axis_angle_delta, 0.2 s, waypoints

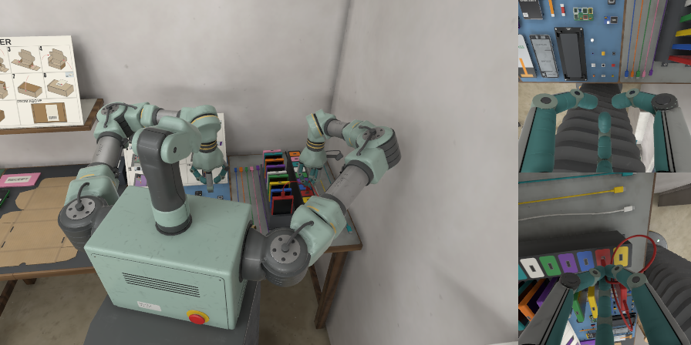R 553 -253 183, -8 2 -100, -95 31 8, 0, tips 0 -7 147, 7 3 148, -7 4 148. L 380 54 269, 0 0 -100, 74 -67 0, 22, tips 0 20 133, 16 -10 132, -16 -9 133. Base. Camera -360 -235 1002, 74 13 -66, 19 -98 2

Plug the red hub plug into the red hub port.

right position: 0.0 0.1 -0.9; rotation: 0.17 0.25 -0.95 0.9; thumb: 0.0 1.1 -0.6; index: -1.6 -0.8 -1.0; middle: 1.4 -0.8 -0.9
left position: 0.0 0.0 0.0; rotation: -0.20 -0.18 -0.96 0.6; gripper: 2.1; thumb: 0.0 0.0 0.0; index: 0.0 -0.1 0.0; middle: 0.0 0.0 0.0
base: 0.0 0.0 0.0
